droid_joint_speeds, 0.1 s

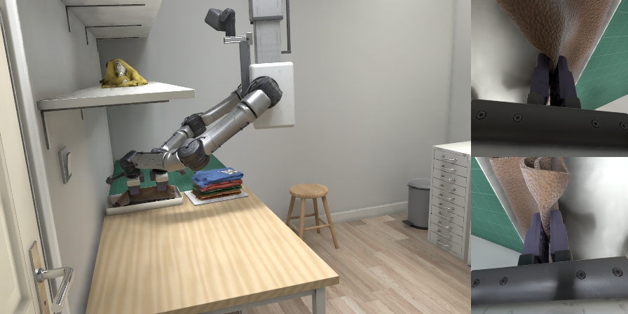R joints 63 -7 -94 59 52 -99 56, 524 53 73, 11 -43 -89, -22 87 -45, 7. L joints 52 16 -57 59 69 -67 -137, 644 81 73, 12 -44 -89, 22 -86 46, 7. Torso joints 403. Base. Camera 209 1783 576, -2 -98 -22, -100 3 -6

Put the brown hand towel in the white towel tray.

[-0.05, -0.10, -0.02, -0.14, -0.03, 0.05, -0.02, 0.95, -0.03, 0.04, 0.01, -0.01, 0.02, 0.02, -0.06, 0.94, 0.000, 0.000, 0.000, 0.00]
